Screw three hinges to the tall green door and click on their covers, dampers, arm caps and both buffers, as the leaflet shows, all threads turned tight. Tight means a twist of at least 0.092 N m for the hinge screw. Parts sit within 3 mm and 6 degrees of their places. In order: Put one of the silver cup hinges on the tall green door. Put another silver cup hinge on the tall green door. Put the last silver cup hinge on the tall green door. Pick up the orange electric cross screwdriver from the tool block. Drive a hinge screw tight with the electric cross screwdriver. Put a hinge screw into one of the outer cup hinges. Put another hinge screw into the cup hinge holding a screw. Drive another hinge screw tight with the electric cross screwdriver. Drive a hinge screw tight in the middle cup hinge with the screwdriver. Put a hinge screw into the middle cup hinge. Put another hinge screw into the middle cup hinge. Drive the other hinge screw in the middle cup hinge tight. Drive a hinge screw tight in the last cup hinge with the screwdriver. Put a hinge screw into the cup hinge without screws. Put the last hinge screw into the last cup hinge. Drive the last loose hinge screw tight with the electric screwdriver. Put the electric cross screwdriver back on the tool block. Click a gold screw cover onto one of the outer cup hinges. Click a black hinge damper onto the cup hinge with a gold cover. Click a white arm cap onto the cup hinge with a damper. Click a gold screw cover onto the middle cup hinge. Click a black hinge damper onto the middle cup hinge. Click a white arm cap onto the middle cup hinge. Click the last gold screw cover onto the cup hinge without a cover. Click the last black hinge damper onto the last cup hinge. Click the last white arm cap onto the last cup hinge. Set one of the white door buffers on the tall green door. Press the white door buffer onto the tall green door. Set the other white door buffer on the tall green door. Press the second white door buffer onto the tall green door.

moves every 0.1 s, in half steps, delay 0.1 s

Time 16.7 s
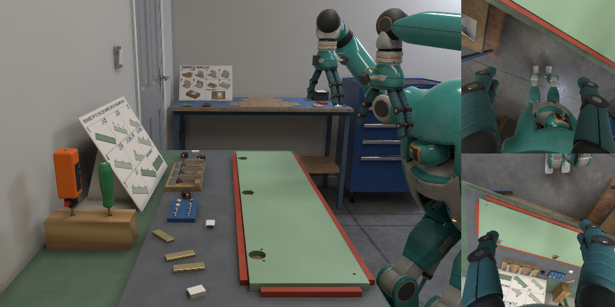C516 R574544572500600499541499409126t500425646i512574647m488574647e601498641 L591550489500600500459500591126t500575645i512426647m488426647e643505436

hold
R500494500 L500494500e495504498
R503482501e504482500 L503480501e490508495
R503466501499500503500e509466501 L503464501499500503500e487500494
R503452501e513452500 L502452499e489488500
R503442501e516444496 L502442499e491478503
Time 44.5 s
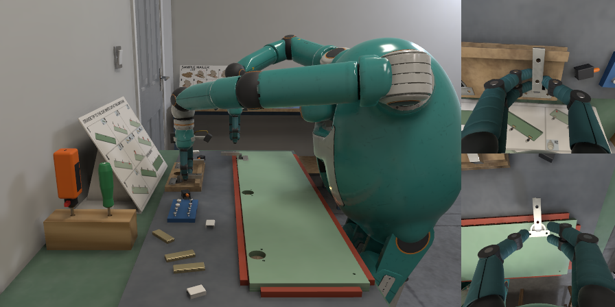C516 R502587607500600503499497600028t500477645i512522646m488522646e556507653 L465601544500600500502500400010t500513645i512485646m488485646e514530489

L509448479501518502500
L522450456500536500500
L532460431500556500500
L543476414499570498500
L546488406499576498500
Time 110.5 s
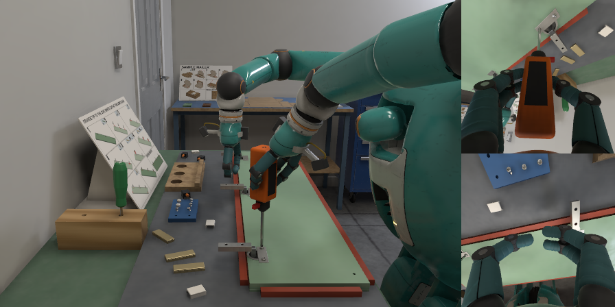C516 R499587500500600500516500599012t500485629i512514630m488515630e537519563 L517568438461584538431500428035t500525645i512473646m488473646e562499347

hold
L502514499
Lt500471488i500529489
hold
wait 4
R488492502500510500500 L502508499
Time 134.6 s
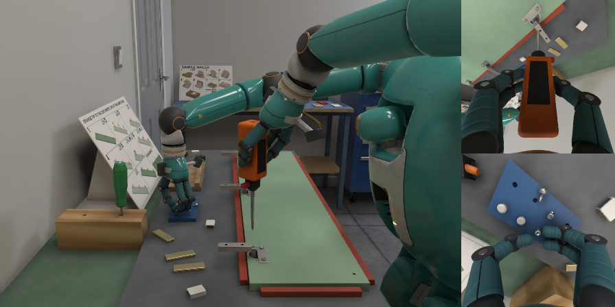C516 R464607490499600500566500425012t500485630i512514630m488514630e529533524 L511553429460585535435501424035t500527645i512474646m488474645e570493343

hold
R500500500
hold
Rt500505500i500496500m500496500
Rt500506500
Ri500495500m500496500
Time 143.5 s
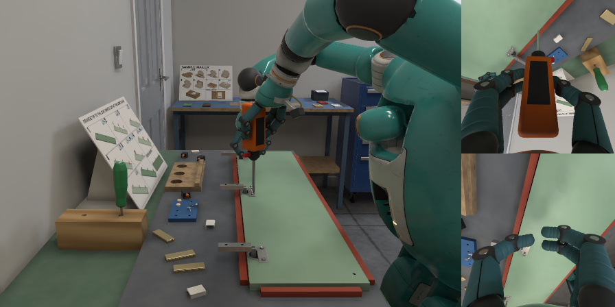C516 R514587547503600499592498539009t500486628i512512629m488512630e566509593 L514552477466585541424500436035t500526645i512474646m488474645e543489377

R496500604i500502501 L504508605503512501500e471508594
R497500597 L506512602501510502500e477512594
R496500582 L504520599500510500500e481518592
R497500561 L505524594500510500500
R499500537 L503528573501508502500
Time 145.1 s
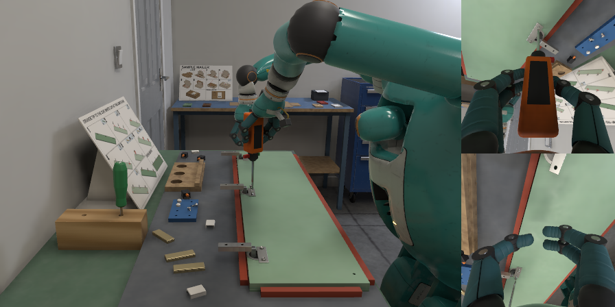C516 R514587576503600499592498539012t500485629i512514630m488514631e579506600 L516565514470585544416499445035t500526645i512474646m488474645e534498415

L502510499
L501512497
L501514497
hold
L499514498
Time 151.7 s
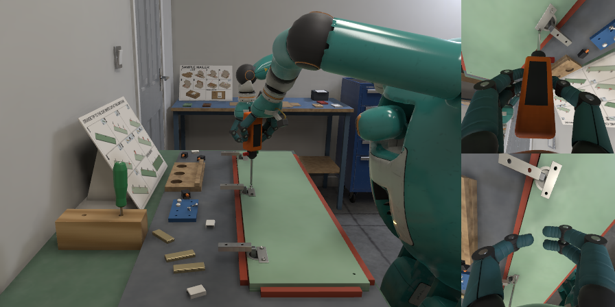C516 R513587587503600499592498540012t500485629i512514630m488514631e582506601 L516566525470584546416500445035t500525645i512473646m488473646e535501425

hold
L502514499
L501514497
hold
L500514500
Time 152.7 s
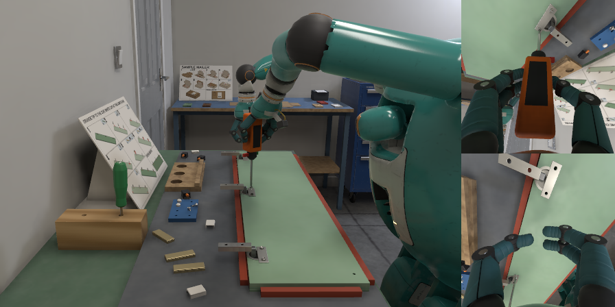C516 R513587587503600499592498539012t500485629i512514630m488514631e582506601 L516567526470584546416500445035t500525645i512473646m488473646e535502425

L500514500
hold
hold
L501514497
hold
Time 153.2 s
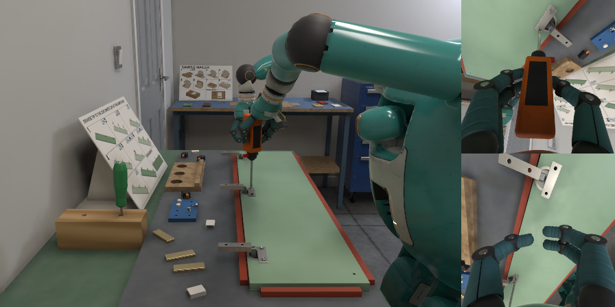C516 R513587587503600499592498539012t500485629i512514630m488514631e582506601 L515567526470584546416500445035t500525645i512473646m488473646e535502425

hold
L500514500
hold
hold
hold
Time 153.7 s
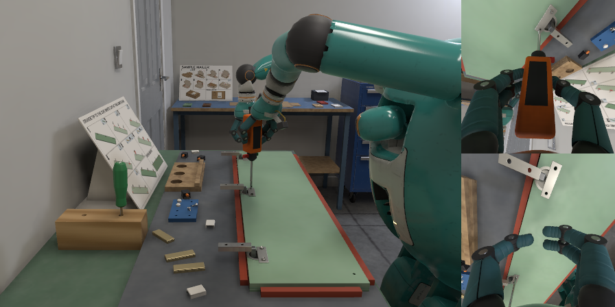C516 R513587587503600499592498539012t500485629i512514630m488514631e582506601 L515568526470584546416500445035t500525645i512473646m488473646e535502425

hold
L502514499
hold
hold
hold
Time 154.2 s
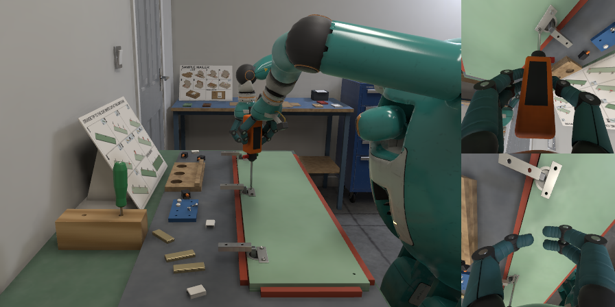C516 R513587587503600499592498539012t500485629i512514630m488514631e582506601 L516568526470584546416500445035t500525645i512473646m488473646e535502426

L499514498
Lt500471488i500530489
hold
hold
L502516499
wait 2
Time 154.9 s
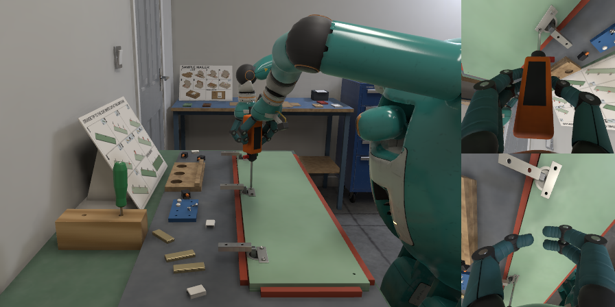C516 R513587587503600499592498539012t500485629i512514630m488514631e582506601 L515568526469584546417501444035t500525644i512472647m488473646e535502426

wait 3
L501510497
L501504497
L502502499498498501500
L502498499500492500500e503488509
L502492499500492500500
L500484500500494500500
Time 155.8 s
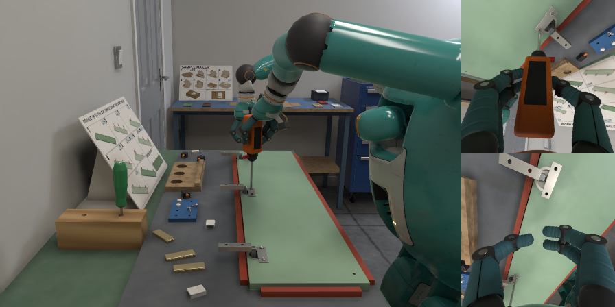C516 R513587587503600499592498539012t500485629i512514630m488514631e582506601 L516568525468584544420501441035t500525645i512472647m488473646e535501427

L500462500
L502448499
L502440499
L500442500
L500464500
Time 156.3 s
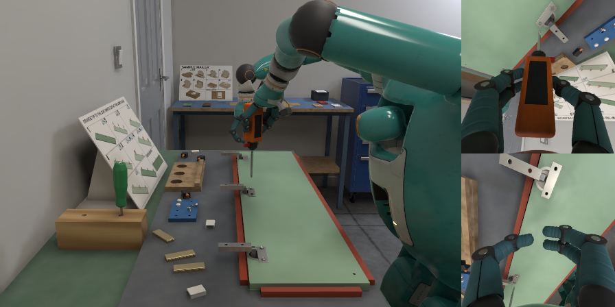C516 R513587587502600499592498539012t500485629i512514630m488514631e582506601 L516558525467584543421500438035t500526645i512473647m488473646e536495426

L500486500
hold
hold
hold
hold
B504500500
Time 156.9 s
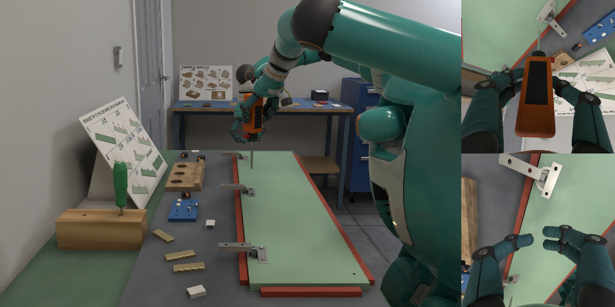C516 R513587587503600499592498539012t500485629i512514630m488514631e582506601 L516553525467584543421500438035t500526645i512473647m488473646e537493426

B516499500
B530498500
B536497500
B530498500
B515499500
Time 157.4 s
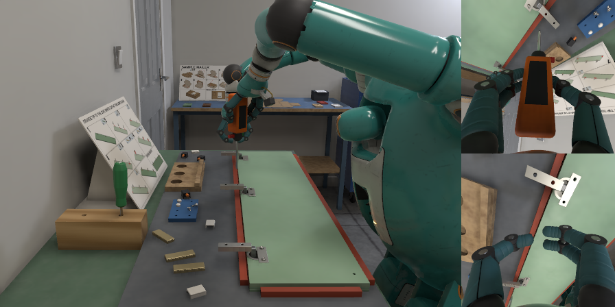C516 R500587588503600499592498540012t500485629i512514630m488514631e571506601 L502554526467584543421501438035t500526645i512473647m488473646e526493426

hold
hold
L504498500
hold
hold
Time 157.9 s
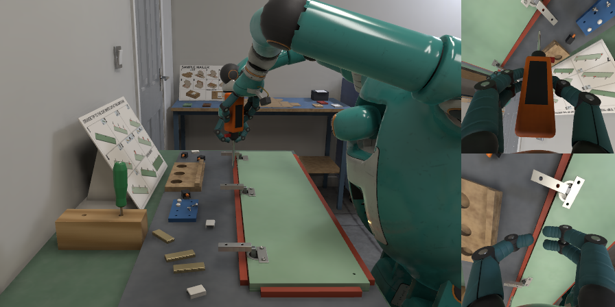C516 R499587588502600499592498539012t500485629i512514630m488514631e568506601 L502553526467584543421500438035t500526645i512473647m488473646e523493426

hold
hold
hold
hold
R496490489 L499498481
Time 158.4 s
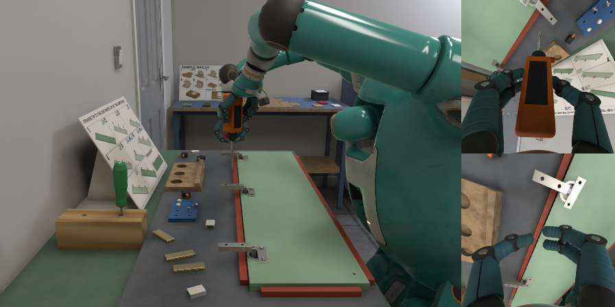C516 R499587588503600499592498539012t500485629i512514630m488514631e568506601 L501553526467584543421500438035t500526645i512473647m488473646e523493426

R492480473499500498500 L500498460500498500500
R486482445498502494500 L499498434500496500500
R479490420497502491500 L496500414500494500500
R473498408496502489500 L495498404500494500500
R470502402494502489500 L495500400500494500500e507488408
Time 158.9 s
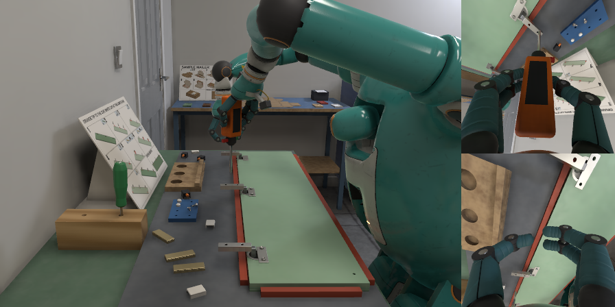C516 R495583574507600497592494539012t500485629i512514630m488514631e562507599 L500553510465584542423500436035t500526645i512473647m488473646e521492414

R472504402495502491500 L497498399500494500500e513488408
R473506403497502491500 L498498401499494498500e517494406
R474508401496502489500 L497500399499494498500t500470488i500528489m500527490e523498406
R472510402495502491500 L494500398497494499500e528502409
R470510402495502491500 L496498397498494501500e537500410
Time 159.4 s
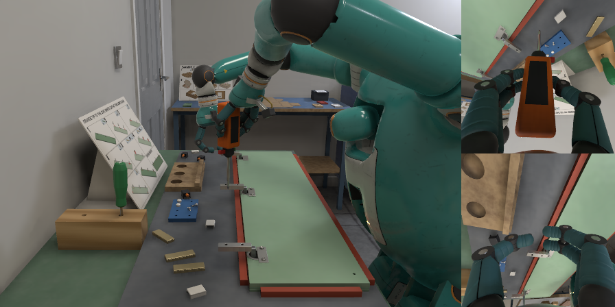C516 R487585547517598492592487537012t500485629i512514630m488514631e543512589 L499553482463584540427501431035t500526645i512473646m488474646e524490388

R473514403494502489500 L497500399500494500500e543500409
R473512403495502491500 L498498401500494500500e549500414
R473516403495502491500 L497500399499494498500e554506416
R473516403495502491500 L495498400500494500500e562506420
R473520403495502491500 L495498400500494500500e567504426
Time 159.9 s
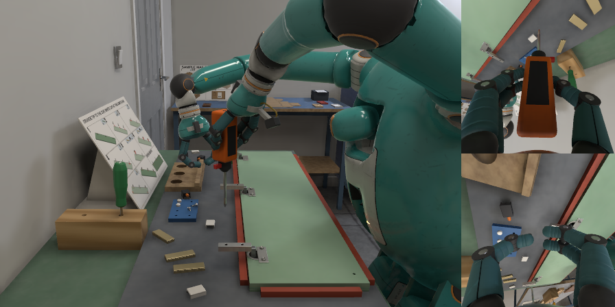C516 R479589520526596487591481536012t500485629i512514630m488514631e527519571 L497553454461584538431501427035t500526645i512474646m488474646e537491363

R474522405495500493500 L496498403500494500500e569502434
R474528407495500493500 L498500413499496498500
R475532415495502493500 L497498435498496501500
R480542428495502493500 L499500456
R486542456497500497500 L501498478
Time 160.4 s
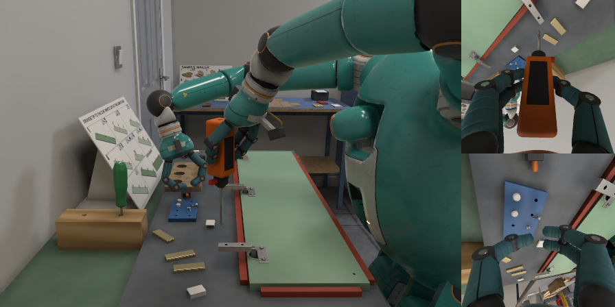C516 R472596495533593482590475536012t500485629i512514630m488514631e516527546 L496553432459584536435500424035t500526645i512474646m488474646e553493346

R493536481 L500496494
R499522496
hold
hold
hold
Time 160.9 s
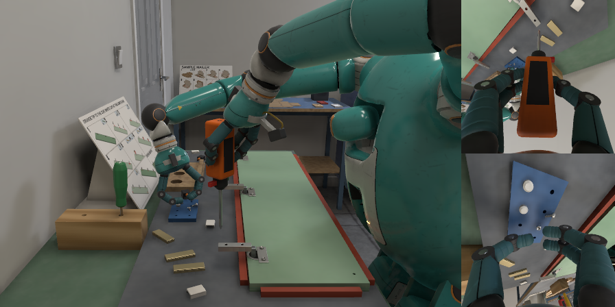C516 R471602491534592481589474537012t500485629i512514630m488514631e515532537 L496553430459584536435500424035t500526645i512474646m488474646e556493344

R504506499501496502500
R508510497501494504500
R509514497501496504500
R506514498
R506512498
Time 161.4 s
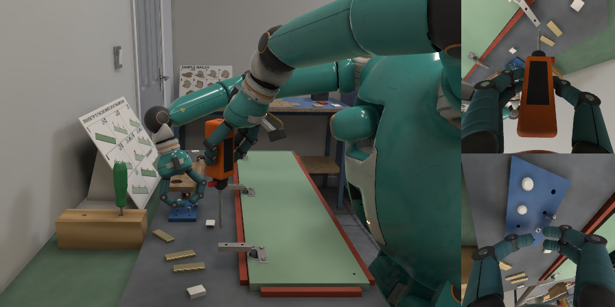C516 R472605490533593483589476539012t500485629i512514630m488514631e515533538 L496553430459584536435500424035t500526645i512474646m488474646e556493344

R503510497
R503508497
R504508499
hold
R500500500
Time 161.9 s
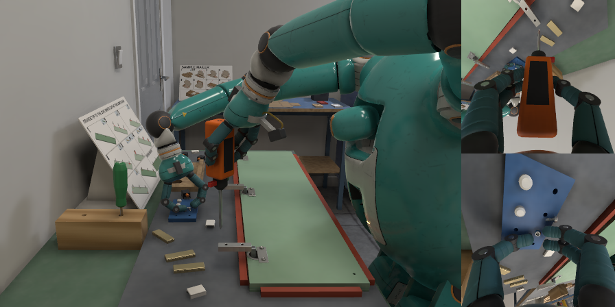C516 R473608490533593483589476539012t500485629i512514630m488514631e516534538 L496553430459584536435500424035t500526645i512474646m488474646e556493344

hold
hold
Rt500505500i500496500m500496500
Ri500495500m500495500
Rt500505500i500495500m500495500
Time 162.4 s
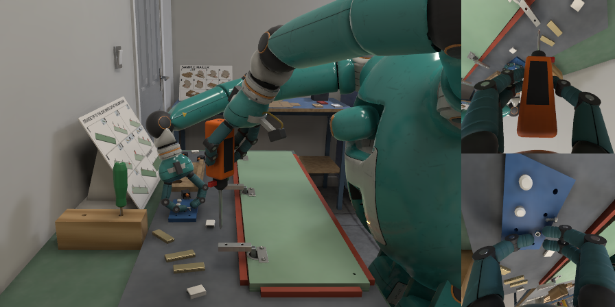C516 R473607490533593483589476539009t500487629i512513631m488513631e516534538 L496553430459584536435500424035t500526645i512474646m488474646e556493344

Rt500504500i500495500m500495500
Rt500503500i500495500m500495500
Rt500498500i500500499m500495500
Rt500500499i500499499m500500499
Rt500502497i500498498m500500498
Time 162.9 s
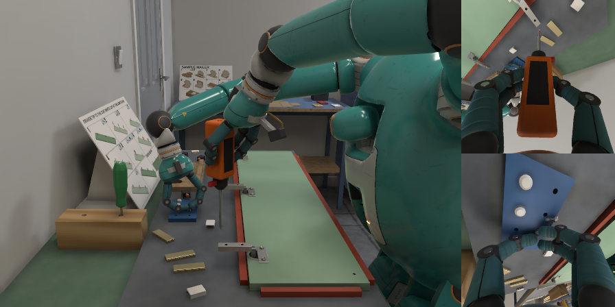C516 R473607490533593483589476539001t500490630i512509631m488506631e516534538 L496553430459584536435500424035t500526645i512474646m488474646e556493344

Rt500503498
Rt500503498i500497499m500499499
Rt500503499
hold
hold
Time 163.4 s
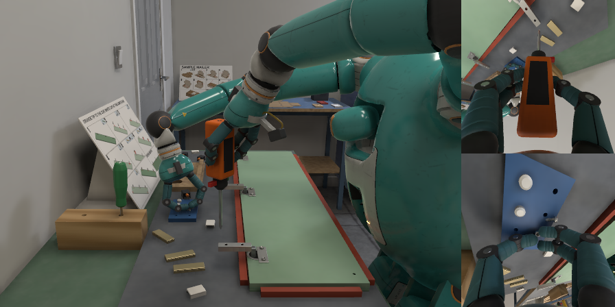C516 R473607490533593483589476539000t500491629i512509630m488506629e516534538 L496553430459584536435500424035t500526645i512474646m488474646e556493344

R500500500505500509500t500502499
R502500499509502518500i500496498
R506500498510502522500
R506500498510500522500
R504500499510500522500
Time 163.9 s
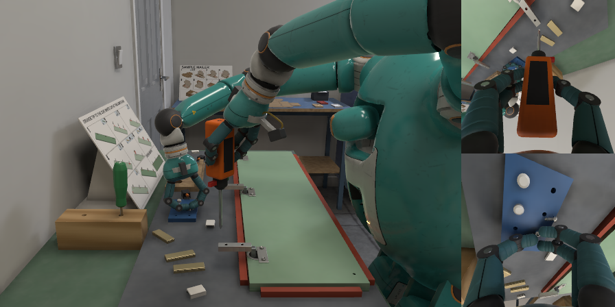C516 R473607490520597489592485537000t500491629i512509631m488505629e516531543 L496553430459584536435500424035t500526645i512474646m488474646e556493344

R504502499512500521500
R504500499510500522500e498474507
R504500499509498520500
R502500499507498512500
hold
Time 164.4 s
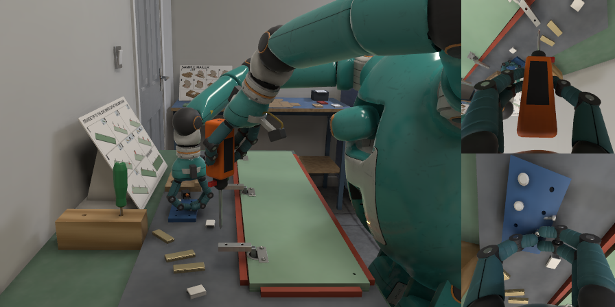C516 R474608489501600499593500537000t500491629i512509630m488505629e516525546 L496553430459584536435500424035t500526645i512474646m488474646e556493344

hold
hold
R500496500
R500490500
R500488500
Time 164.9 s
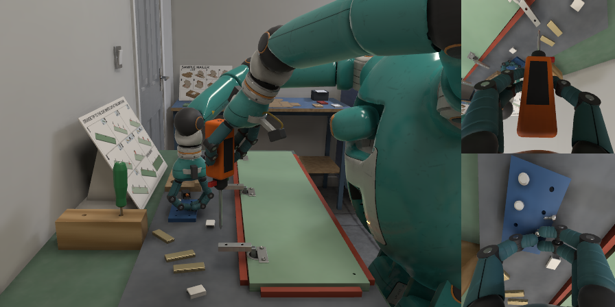C516 R474607489500600500593500537000t500491629i512509630m488505629e516524546 L496553430459584536435500424035t500526645i512474646m488474646e556493344

R500488500
R500486500
R500484500
R503490501
hold
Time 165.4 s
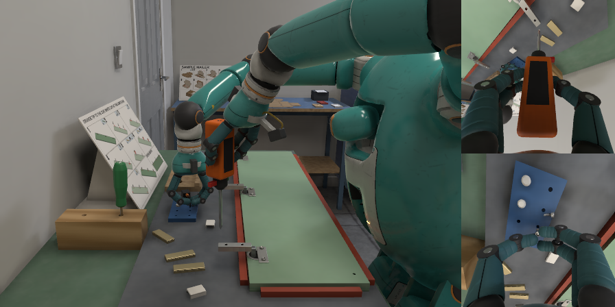C516 R474603489500600500593500537000t500491629i512509630m488505629e516522547 L495553430459584536435500424035t500526645i512474646m488474646e556493344

R500500500
hold
R501496502
R503482508500498500500
R504468518500494500500
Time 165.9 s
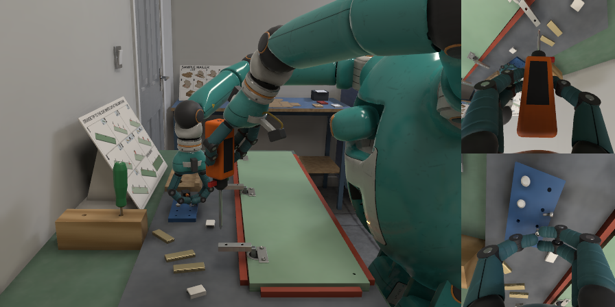C516 R474603490500600500593500537000t500491629i512509630m488505629e516522547 L495553430459584536435500424035t500526645i512474646m488474646e556493344

R514464544500482500500
R524466570500472500500
R528472588500466500500
R531478597499462498500
R532484599499460498500
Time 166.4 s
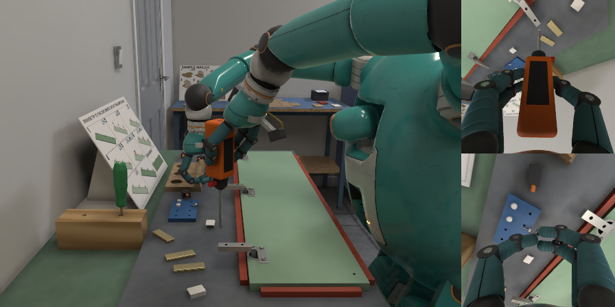C516 R479594506500600500582500558000t500491629i512509630m488505629e522515562 L496553430459584536435500424035t500526645i512474646m488474646e556493344

R532488599500460500500
R532490599500460500500
R531490597499460498500e558478566
R531492597501460497500
R532494599502460499500
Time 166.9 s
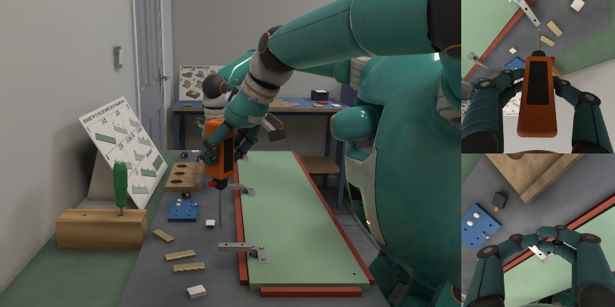C516 R489591534500600499554500584000t500491629i512509630m488505629e537510583 L496553430459584536435500424035t500526645i512474646m488474646e556493344

R532494599500460500500
R532496599500460500500
R532498599500460500500
R532498599499460498500
R532498599499460498500
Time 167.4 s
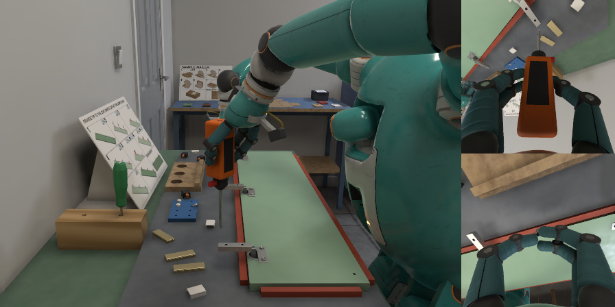C516 R498590561500600500519500598000t500491629i512509630m488505629e556507597 L496553430459584536435500424035t500526645i512474646m488474646e556493344

R532500599500460500500
R532502599503460501500
R532504599502460499500
R532506599500460500500
R532506599500460500500
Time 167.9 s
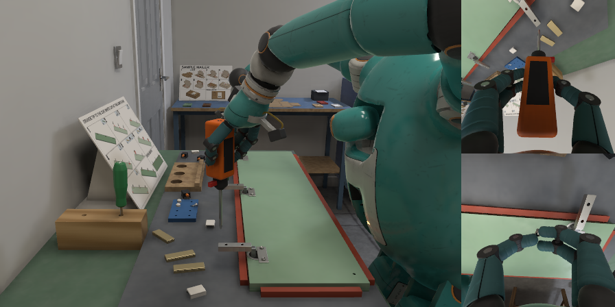C516 R507590588501600500482500598000t500491629i512509630m488505629e573504603 L496553430459584536435500424035t500526645i512474646m488474646e556493344

R532510599500460500500
R531514597500460500500
R527526586500466500500
R520536567500472500500
R511540536502484499500
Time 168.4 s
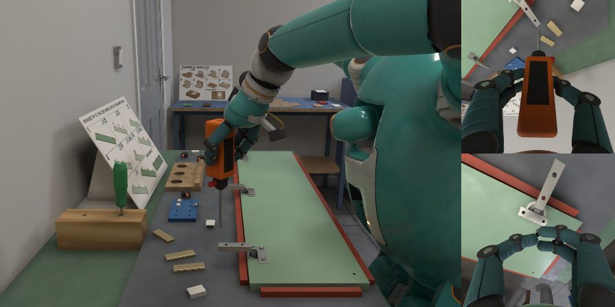C516 R516595613500600500450500586000t500491629i512509630m488505629e581502604 L496553430459584536435500424035t500526645i512474646m488474646e556493344

R504538511
R500524500501498502500
hold
hold
R492504490503500501500
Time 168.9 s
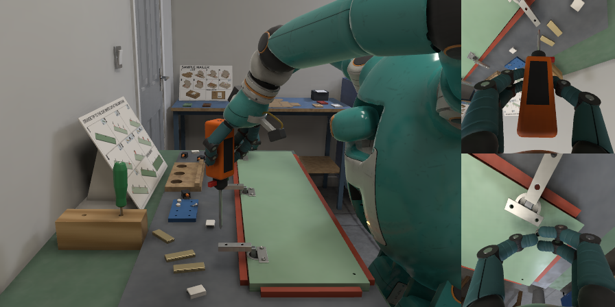C516 R516601616500600500445500584000t500491629i512509630m488505629e580505604 L496553430459584536435500424035t500526645i512474646m488474646e556493344

R483508483504500505500
R484508487
R495504498
R500504500
R503504501
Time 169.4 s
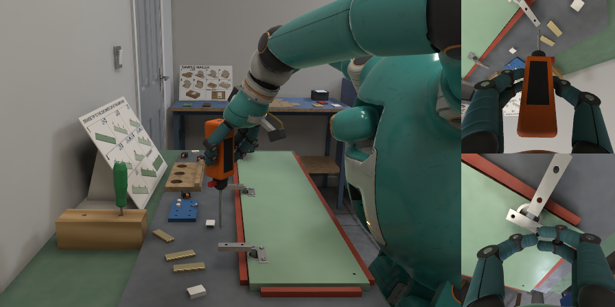C516 R514603614498600502445497584000t500491629i512509630m488505629e578505604 L495553430459584536435500424035t500526645i512474646m488474646e556493344

R500506500
R500506500
R500506500
R501506502
hold
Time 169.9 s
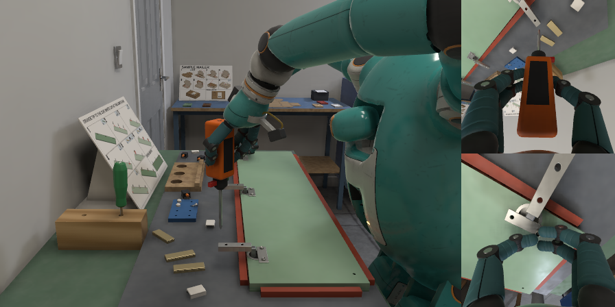C516 R514604614498600502445497584000t500491629i512509630m488505629e578506604 L495553430459584536435500424035t500526645i512474646m488474646e556493344

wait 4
R502498499
hold
hold
Rt500501500i500498499
Rt500500499i500499500
Rt500498500i500502500m500502500
Rt500497500i500503500m500503500
R502500499t500496500i500504500m500505500
Rt500494500i500506500m500507501
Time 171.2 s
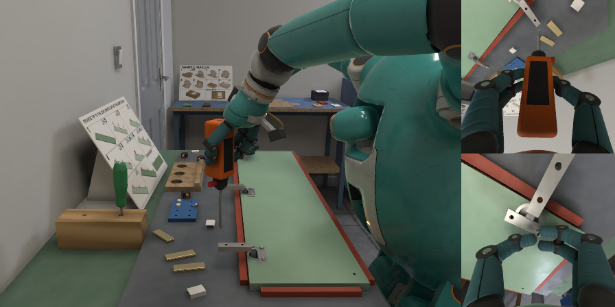C516 R514605614498600502445497584003t500489629i512511631m488507629e578506604 L495553430459584536435500424035t500526645i512474646m488474646e556493344

Rm500507501
Ri500503500m500505501
Rm500503501
hold
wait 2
R500478500i500499499
